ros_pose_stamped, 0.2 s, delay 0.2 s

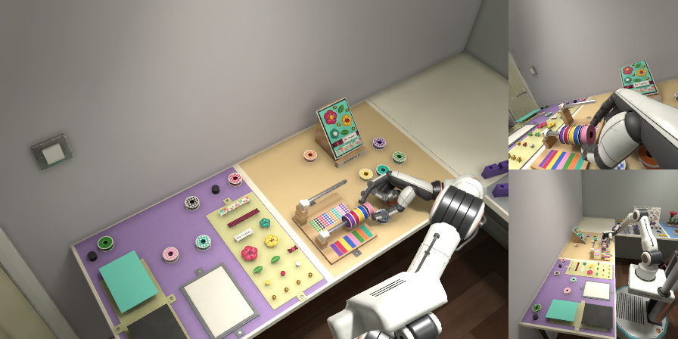R 470 -257 864, -2 87 -50, 97 14 21, 24, tips 21 35 176, 22 97 178, 9 64 89, -14 61 79, -31 60 72. Base. Camera -205 461 2147, 58 -27 -77, -43 -90 0
pose: {position: {x: 0.4698, y: -0.2565, z: 0.8642}, orientation: {x: -0.524, y: -0.688, z: -0.392, w: 0.314}}
gripper: {position: 0.0244}
thumb: {thumb_x: 0.0213, thumb_y: 0.0347, thumb_z: 0.1763}
index: {index_x: 0.0217, index_y: 0.0969, index_z: 0.1776}
middle: {middle_x: 0.0094, middle_y: 0.0639, middle_z: 0.0893}
ring: {ring_x: -0.0142, ring_y: 0.0612, ring_z: 0.0792}
little: {little_x: -0.0313, little_y: 0.0597, little_z: 0.0720}
base: {forward: 0.0000, left: 0.0000, turn_left: 0.000}

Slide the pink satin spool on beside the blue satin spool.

pose: {position: {x: 0.4667, y: -0.2358, z: 0.8642}, orientation: {x: -0.524, y: -0.687, z: -0.392, w: 0.315}}
gripper: {position: 0.0269}
thumb: {thumb_x: 0.0212, thumb_y: 0.0325, thumb_z: 0.1765}
index: {index_x: 0.0216, index_y: 0.0992, index_z: 0.1780}
middle: {middle_x: 0.0094, middle_y: 0.0633, middle_z: 0.0896}
ring: {ring_x: -0.0146, ring_y: 0.0609, ring_z: 0.0793}
little: {little_x: -0.0305, little_y: 0.0593, little_z: 0.0725}
base: {forward: 0.0000, left: -0.0001, turn_left: 0.000}
